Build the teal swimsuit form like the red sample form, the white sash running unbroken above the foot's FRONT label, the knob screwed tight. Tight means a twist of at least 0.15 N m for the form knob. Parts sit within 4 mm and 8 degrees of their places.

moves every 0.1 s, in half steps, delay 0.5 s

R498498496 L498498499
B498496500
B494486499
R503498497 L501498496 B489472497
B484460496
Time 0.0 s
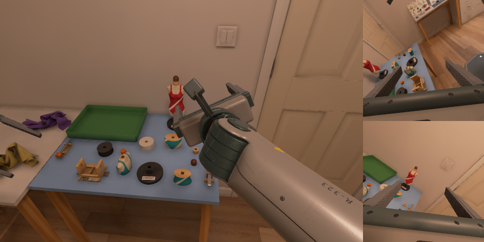C537 R509571370495528596591461516128e551551230 L374621369588546491473534410128e283642316

B480450495
B477445495
B476443495
B478446495
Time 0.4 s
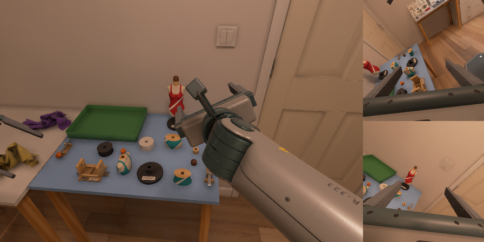C537 R514571369496528596591461515128e557551228 L379621368589545491473534410128e289642315

B481453496
B485463497
R490496499 B490476498
B496489498
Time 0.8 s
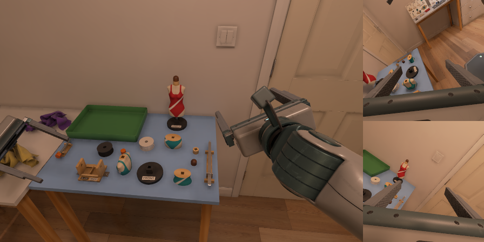C537 R541571362497528596591462514128e580551220 L406621362588546490472534410128e313642311

hold
hold
hold
hold
